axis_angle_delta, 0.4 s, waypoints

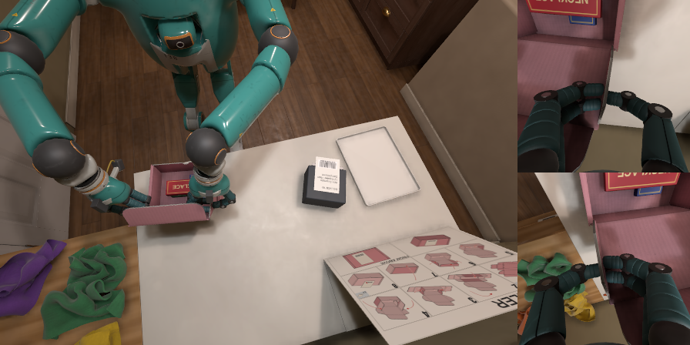R 697 -93 149, 24 14 -96, 1 99 15, 0, tips 0 -9 129, 12 6 128, -12 8 129. L 696 103 151, 24 -14 -96, -2 99 -14, 0, tips 0 8 128, 12 -7 128, -12 -9 129. Base. Camera 836 217 751, -36 2 -93, 7 100 0

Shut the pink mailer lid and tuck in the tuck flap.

right position: -1.3 0.3 -0.1; rotation: 0.02 -1.00 0.07 6.6; thumb: 0.0 0.9 -0.5; index: 0.0 -0.4 -0.2; middle: 0.0 -0.7 -0.3
left position: -1.2 -0.4 -0.1; rotation: -0.02 -1.00 0.05 6.3; thumb: 0.0 -0.8 -0.5; index: 0.0 0.3 -0.2; middle: 0.0 0.7 -0.4
base: 0.0 0.0 0.0
